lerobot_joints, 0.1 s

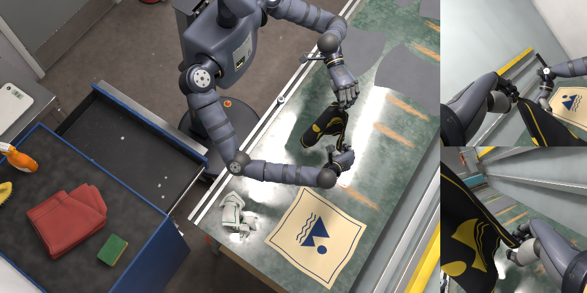R joints 57 24 -42 65 99 -74 -2, 603 -57 193, -48 57 -66, 76 64 0, 20, tips 15 31 124, 21 64 125, 4 66 125, -12 64 122, -28 66 109. L joints 62 29 -45 125 35 -66 38, 535 -11 388, 50 -40 -77, -60 48 -64, 0, tips 14 -54 118, 23 -60 125, 4 -57 125, -12 -53 121, -27 -55 109. Torso joints 710. Base. Camera 573 -770 1581, -23 31 -92, 82 57 -2
{"right_j1.pos": 57.3, "right_j2.pos": 24.1, "right_j3.pos": -42.0, "right_j4.pos": 64.7, "right_j5.pos": 99.4, "right_j6.pos": -74.3, "right_j7.pos": -1.9, "right_grip.pos": 20, "right_thumb_x.pos": 15.2, "right_thumb_y.pos": 30.8, "right_thumb_z.pos": 123.6, "right_index_x.pos": 20.8, "right_index_y.pos": 64.4, "right_index_z.pos": 124.9, "right_middle_x.pos": 4.0, "right_middle_y.pos": 66.2, "right_middle_z.pos": 125.1, "right_ring_x.pos": -12.2, "right_ring_y.pos": 64.1, "right_ring_z.pos": 121.6, "right_little_x.pos": -27.6, "right_little_y.pos": 65.9, "right_little_z.pos": 109.1, "left_j1.pos": 61.7, "left_j2.pos": 28.9, "left_j3.pos": -45.2, "left_j4.pos": 124.6, "left_j5.pos": 35.1, "left_j6.pos": -66.0, "left_j7.pos": 37.7, "left_grip.pos": 0, "left_thumb_x.pos": 13.6, "left_thumb_y.pos": -54.2, "left_thumb_z.pos": 118.0, "left_index_x.pos": 23.2, "left_index_y.pos": -60.0, "left_index_z.pos": 125.5, "left_middle_x.pos": 3.6, "left_middle_y.pos": -56.8, "left_middle_z.pos": 125.1, "left_ring_x.pos": -12.3, "left_ring_y.pos": -52.9, "left_ring_z.pos": 121.4, "left_little_x.pos": -27.0, "left_little_y.pos": -54.9, "left_little_z.pos": 109.3, "t1.pos": 709.7, "forward.pos": 0.0, "left.pos": 0.0, "turn_left.pos": 0.0}

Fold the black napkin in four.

{"right_j1.pos": 57.1, "right_j2.pos": 24.3, "right_j3.pos": -42.0, "right_j4.pos": 64.8, "right_j5.pos": 99.4, "right_j6.pos": -74.3, "right_j7.pos": -2.0, "right_grip.pos": 13, "right_thumb_x.pos": 15.3, "right_thumb_y.pos": 32.8, "right_thumb_z.pos": 124.3, "right_index_x.pos": 20.9, "right_index_y.pos": 61.4, "right_index_z.pos": 125.9, "right_middle_x.pos": 4.0, "right_middle_y.pos": 62.2, "right_middle_z.pos": 124.9, "right_ring_x.pos": -12.2, "right_ring_y.pos": 61.0, "right_ring_z.pos": 121.6, "right_little_x.pos": -27.6, "right_little_y.pos": 62.9, "right_little_z.pos": 109.1, "left_j1.pos": 61.7, "left_j2.pos": 28.8, "left_j3.pos": -45.2, "left_j4.pos": 124.6, "left_j5.pos": 35.0, "left_j6.pos": -66.0, "left_j7.pos": 37.8, "left_grip.pos": 0, "left_thumb_x.pos": 20.6, "left_thumb_y.pos": -77.4, "left_thumb_z.pos": 102.2, "left_index_x.pos": 19.9, "left_index_y.pos": -36.1, "left_index_z.pos": 115.0, "left_middle_x.pos": 4.7, "left_middle_y.pos": -45.8, "left_middle_z.pos": 119.4, "left_ring_x.pos": -12.3, "left_ring_y.pos": -53.3, "left_ring_z.pos": 121.4, "left_little_x.pos": -27.1, "left_little_y.pos": -55.3, "left_little_z.pos": 109.3, "t1.pos": 709.7, "forward.pos": 0.1, "left.pos": 0.0, "turn_left.pos": 0.0}
